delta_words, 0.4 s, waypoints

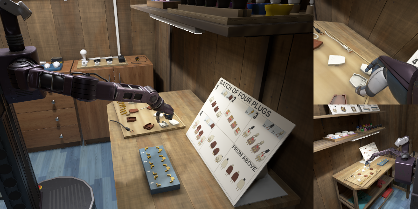R 23 542 989, -12 97 23, 90 0 43, 29, tips 13 11 105, 12 68 105, 5 36 63, -9 34 56, -18 33 50. Base. Camera 587, -1 42 91, 100 2 0

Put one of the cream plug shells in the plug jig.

R left 2 down 24 away 1 tipaway 0t500500500i501499500m500500500r500499500l500500500 B500500500
